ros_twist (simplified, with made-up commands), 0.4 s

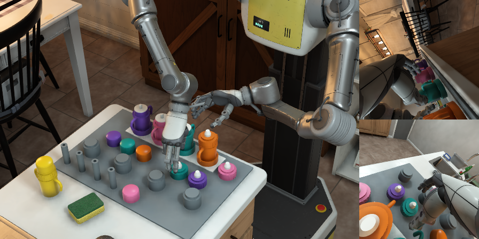R 646 -7 81, 0 -1 -100, 94 34 0, 93, tips 10 -3 134, 26 106 136, 7 106 135, -11 43 71. L 450 -52 85, 94 -12 -32, 12 99 0, 69, tips 12 -9 134, 25 -93 136, 7 -94 135, -11 -94 131. Base. Camera 1700 908 1366, -59 -51 -63, -63 77 -3

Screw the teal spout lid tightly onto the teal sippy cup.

right_twist: {linear: {x: 0.000, y: 0.000, z: -0.012}, angular: {x: 0.00, y: 0.00, z: 0.02}}
right_gripper: {position: 0.093}
right_thumb: {thumb_x: 0.000, thumb_y: 0.000, thumb_z: 0.000}
right_index: {index_x: 0.000, index_y: 0.000, index_z: 0.000}
right_middle: {middle_x: 0.000, middle_y: 0.000, middle_z: 0.000}
right_ring: {ring_x: 0.000, ring_y: 0.000, ring_z: 0.000}
left_twist: {linear: {x: 0.003, y: 0.000, z: -0.001}, angular: {x: 0.00, y: 0.00, z: 0.00}}
left_gripper: {position: 0.069}
left_thumb: {thumb_x: 0.000, thumb_y: 0.000, thumb_z: 0.000}
left_index: {index_x: 0.000, index_y: 0.000, index_z: 0.000}
left_middle: {middle_x: 0.000, middle_y: 0.000, middle_z: 0.000}
left_ring: {ring_x: 0.000, ring_y: 0.000, ring_z: 0.000}
cmd_vel: {linear: {x: 0.000, y: 0.000}, angular: {z: 0.000}}
